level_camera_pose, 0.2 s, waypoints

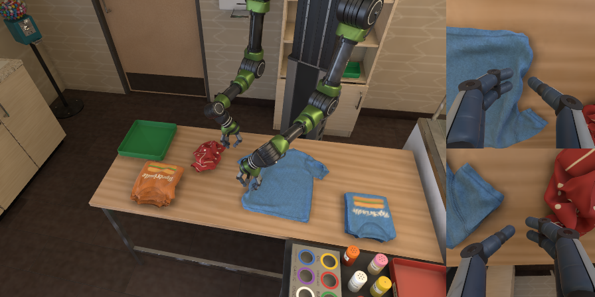R -22 1101 1055, 0 100 0, -99 0 16, 16, tips 0 -17 145, 12 16 147, -12 16 146. L 52 1099 796, -4 100 -5, -95 -3 31, 22, tips 0 20 145, 12 -19 147, -12 -19 147. Base. Camera 1190, -4 73 68, 100 6 0
R494775514500600500401500516016t500500500i500500500m500500500 L513775449496600495405497531022t500500500i500500500m500500500 B500500500

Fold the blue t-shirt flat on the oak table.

R496776512500600500401500511016t500501500 L512776448496600495405498530022
